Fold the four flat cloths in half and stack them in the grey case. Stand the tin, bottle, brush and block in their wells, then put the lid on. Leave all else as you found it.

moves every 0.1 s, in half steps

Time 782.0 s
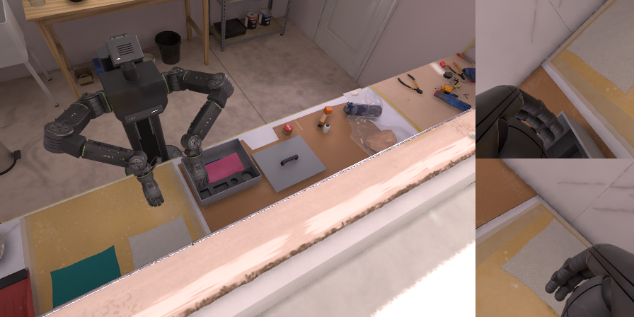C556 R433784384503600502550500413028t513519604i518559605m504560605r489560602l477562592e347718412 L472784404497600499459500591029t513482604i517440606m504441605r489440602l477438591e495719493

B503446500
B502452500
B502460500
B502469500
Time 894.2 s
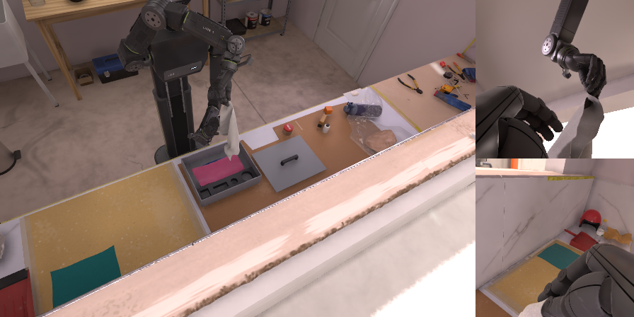C556 R505691440526587457424491435000t513537605i520543606m504540606r489538602l477540592e441639496 L497735447541450424476575438034t512484605i518438605m503438606r490437602l477435592e492773538

L500498500498500499500
L501496498
L504494498
L505494499
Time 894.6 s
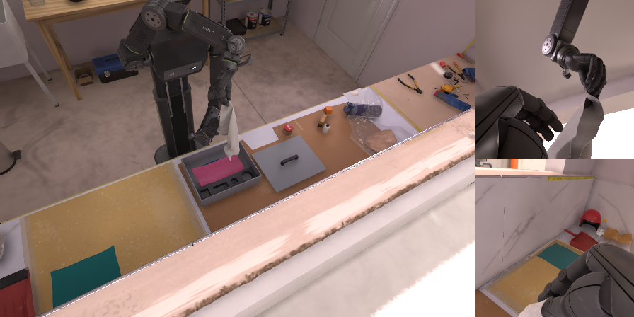C556 R505691440526587457424491435000t513537605i520543606m504540606r489538602l477540592e441639496 L498735447541450424477575438034t512484605i518438605m503438606r490437602l477435592e493773537

L506492501e515498497
L506490506e519498499
Le516498500
hold
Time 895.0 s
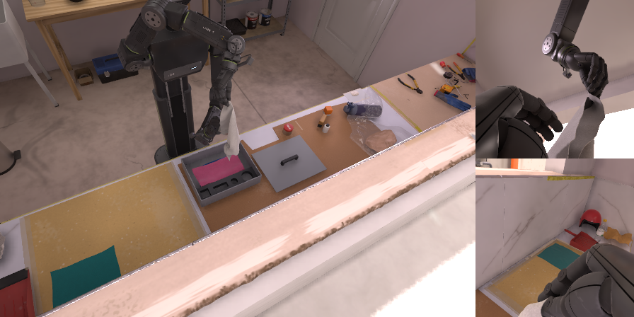C556 R505690440526587457424491435000t513537605i520543606m504540606r489538602l477540592e441639496 L499734447541450424476575438034t512484605i518438605m503438606r490437602l477435592e495773537

hold
hold
hold
hold
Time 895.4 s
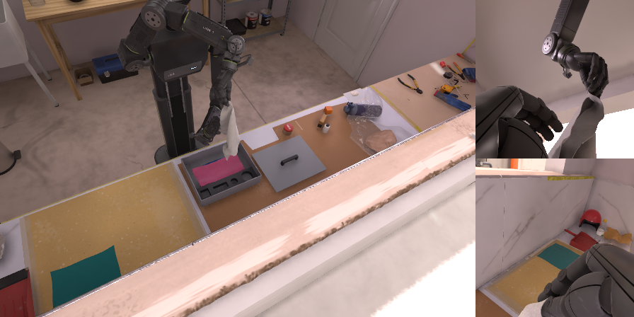C556 R505691440526587457424491435000t513537605i520543606m504540606r489538602l477540592e441639496 L499734447541450424477575438034t512484605i518438605m503438606r490437602l477435592e495773537

hold
hold
hold
hold
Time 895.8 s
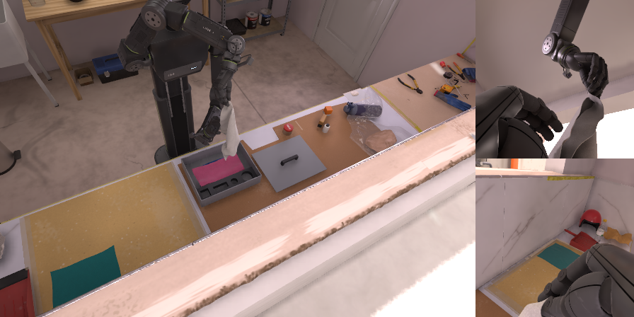C556 R505691440526587457424491435000t513537605i520543606m504540606r489538602l477540592e441639496 L499734447541450424477575438034t512484605i518438605m503438606r490437602l477435592e495773537

hold
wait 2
Lt500497500i500502501m500504500r500503500l500503500
Lt500495500i500504501m500506500r500505500l500506500
Lt500495500i500505500m500506500r500505500
